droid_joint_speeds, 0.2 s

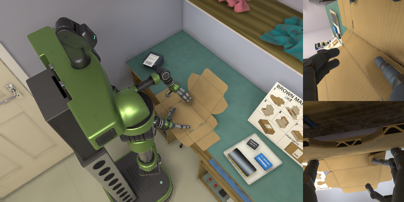R joints -59 -7 83 -65 -95 3, 437 -21 778, 89 2 -45, 1 100 6, 126, tips 0 -77 145, 12 77 146, -12 74 147. L joints -4 2 92 23 -74 -86, 537 30 840, 21 -89 -41, 21 45 -87, 67, tips 0 50 147, 12 -34 146, -12 -34 146. Torso joints 640. Base. Camera -48 -636 2121, 25 52 -82, 82 -57 -11

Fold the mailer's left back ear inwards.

[0.00, 0.00, 0.00, 0.00, 0.00, 0.00, 0.00, 0.000, 0.000, 0.000, 0.000, -0.007, 0.000, 0.000, 0.000, 0.000, 0.19, -0.15, 0.21, 0.06, -0.10, -0.17, 0.58, 0.000, -0.030, -0.003, 0.000, 0.008, -0.001, 0.000, 0.008, -0.001, 0.000, 0.000, 0.000, 0.00]
